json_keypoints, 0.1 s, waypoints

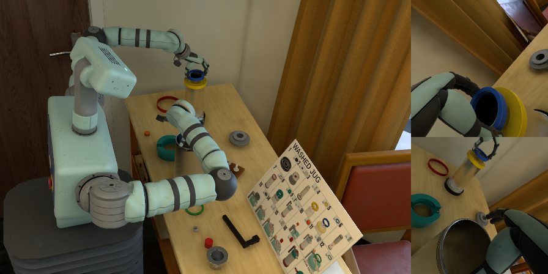R 406 142 224, 0 0 -100, 73 68 0, 81, tips 13 -28 92, 18 106 93, 3 107 94. L 535 489 241, 7 7 -100, -100 0 -7, 65, tips 12 0 104, 17 -77 105, 4 -78 105. Base. Camera 15 -978 1290, 28 69 -67, 95 -31 7
{"right": {"points": [405.3, 142.5, 344.2, 369.1, 107.8, 224.1, 442.5, 176.6, 224.3], "thumb": [13.0, -28.0, 92.0], "index": [17.6, 106.4, 92.8], "middle": [3.3, 107.3, 93.9]}, "left": {"points": [526.4, 481.3, 360.7, 492.5, 489.0, 238.2, 577.5, 489.4, 244.3], "thumb": [12.1, 0.5, 104.3], "index": [16.7, -76.8, 105.0], "middle": [3.7, -77.9, 105.1]}, "base": [0.0, 0.0, 0.000]}

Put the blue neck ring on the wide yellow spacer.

{"right": {"points": [405.1, 142.2, 343.7, 369.0, 107.5, 223.6, 442.4, 176.3, 223.8], "thumb": [12.9, -28.2, 91.8], "index": [17.3, 106.8, 92.5], "middle": [3.3, 107.5, 93.9]}, "left": {"points": [532.3, 481.3, 352.5, 499.6, 489.2, 232.0, 570.1, 489.5, 233.5], "thumb": [12.6, -13.2, 104.9], "index": [16.0, -67.8, 105.2], "middle": [3.5, -74.8, 105.1]}, "base": [0.2, 0.3, 0.000]}
